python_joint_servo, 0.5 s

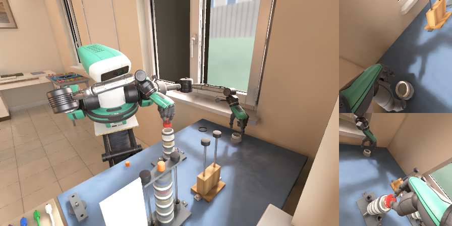R joints 126 1 -82 83 85 -70 39, 487 206 238, 1 0 -100, 67 74 1, 1, tips 15 35 124, 16 57 125, 7 45 62, -10 43 56, -22 42 51. L joints 115 98 -96 80 101 -57 -21, 489 629 77, 0 -1 -100, -100 -1 0, 49, tips 15 -3 124, 15 -91 125, 7 -44 74, -10 -40 66, -21 -39 60. Torso joints 125. Base. Camera 1146 -37 583, -85 33 -41, 38 92 -5
right.servo_j([2.195, 0.024, -1.432, 1.450, 1.483, -1.229, 0.678])
right.gripper.move(0.001)
right.move_thumb(0.015, 0.035, 0.124)
right.move_index(0.016, 0.057, 0.125)
right.move_middle(0.007, 0.045, 0.062)
right.move_ring(-0.010, 0.043, 0.056)
right.move_little(-0.022, 0.042, 0.051)
left.servo_j([2.015, 1.711, -1.680, 1.395, 1.771, -0.993, -0.369])
left.gripper.move(0.049)
left.move_thumb(0.015, -0.003, 0.124)
left.move_index(0.015, -0.091, 0.125)
left.move_middle(0.007, -0.044, 0.074)
left.move_ring(-0.010, -0.040, 0.066)
left.move_little(-0.021, -0.039, 0.060)
torso.move(0.125)
base.move(0.000, 0.000, 0.000)

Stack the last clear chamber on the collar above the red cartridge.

right.gripper.move(0.000)
right.move_thumb(0.016, 0.044, 0.121)
right.move_index(0.017, 0.049, 0.122)
right.move_little(-0.022, 0.042, 0.050)
left.servo_j([2.004, 1.707, -1.688, 1.385, 1.768, -0.976, -0.367])
